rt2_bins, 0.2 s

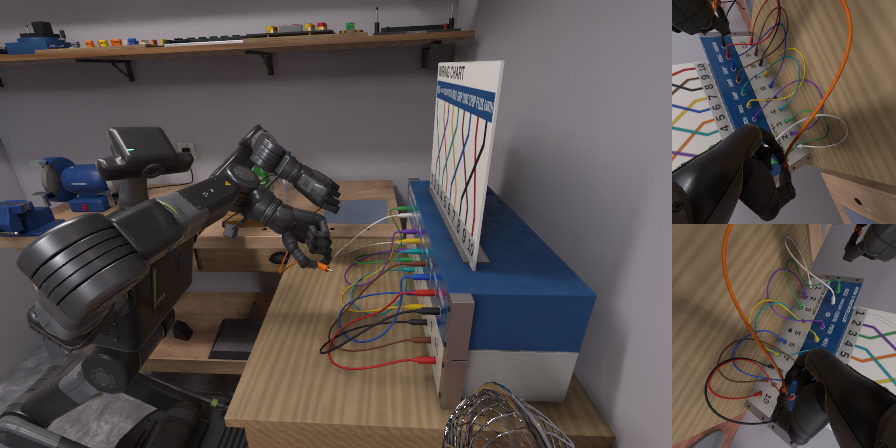R 523 -117 162, 54 -62 -56, 59 76 -27, 1, tips 18 35 106, 18 57 108, 6 45 63, -11 43 55, -22 42 50. L 520 208 168, 52 64 -57, -61 74 27, 1, tips 18 -35 106, 19 -57 108, 7 -46 63, -10 -43 56, -22 -42 51. Base. Camera 612 -694 513, -9 91 -41, 100 8 -4

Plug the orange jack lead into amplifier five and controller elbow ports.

0 143 151 124 126 130 157 255 128 128 128 128 128 128 128 128 128 128 128 128 128 128 128 141 125 131 130 129 109 255 128 128 128 128 128 128 128 128 128 128 128 128 128 128 128 128 128 128
